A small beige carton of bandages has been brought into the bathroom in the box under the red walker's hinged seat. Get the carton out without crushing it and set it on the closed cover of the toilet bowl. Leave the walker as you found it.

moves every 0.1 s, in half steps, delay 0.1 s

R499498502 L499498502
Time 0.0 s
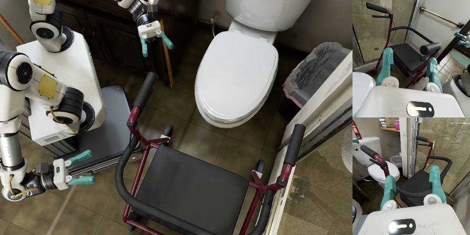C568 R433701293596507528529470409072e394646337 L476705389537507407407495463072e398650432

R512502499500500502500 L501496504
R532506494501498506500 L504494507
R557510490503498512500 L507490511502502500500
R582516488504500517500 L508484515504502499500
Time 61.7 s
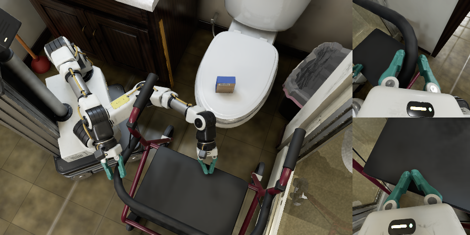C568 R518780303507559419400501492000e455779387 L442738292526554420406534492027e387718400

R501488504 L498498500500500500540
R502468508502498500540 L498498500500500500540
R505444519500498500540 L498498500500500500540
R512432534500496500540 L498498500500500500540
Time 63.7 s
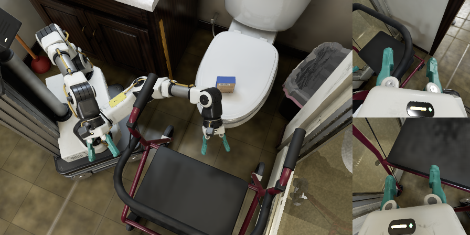C568 R524763318511560421401501487072e455768387 L435721303526553419407535493072e380712410

hold
hold
hold
hold
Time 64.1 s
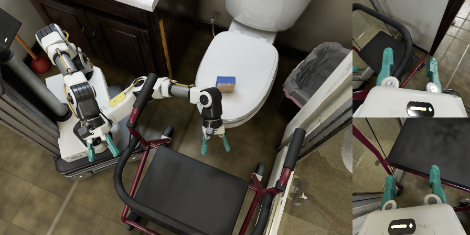C568 R524763318511560421401501487072e455768387 L435721303526553419407535493072e380712410

done
